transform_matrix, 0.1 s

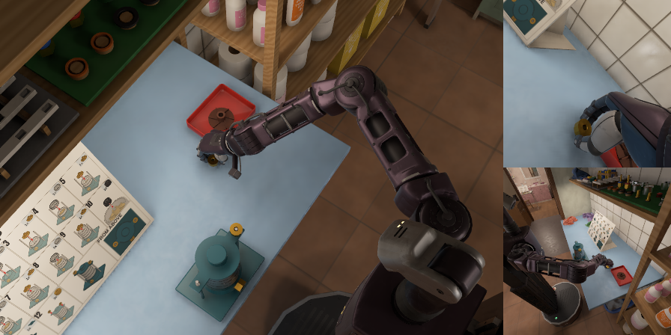R 580 -153 21, 0 0 -100, 97 23 0, 21, tips 13 22 104, 20 56 105, 5 56 105, -8 33 50, -18 33 45. Base. Camera 160 277 1305, 24 -33 -91, -81 -59 1
matrix: -0.226 0.974 0.003 0.580 0.974 0.226 -0.005 -0.153 -0.005 0.002 -1.000 0.021; gripper: 0.021; thumb: 0.013 0.022 0.104; index: 0.020 0.056 0.105; middle: 0.005 0.056 0.105; ring: -0.008 0.033 0.050; little: -0.018 0.033 0.045
base: 0.000 0.000 0.000

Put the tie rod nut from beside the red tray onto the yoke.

matrix: -0.294 0.956 0.003 0.575 0.956 0.294 -0.003 -0.144 -0.004 0.002 -1.000 0.045; gripper: 0.007; thumb: 0.014 0.034 0.101; index: 0.019 0.050 0.104; middle: 0.005 0.051 0.103; ring: -0.008 0.034 0.048; little: -0.018 0.034 0.044
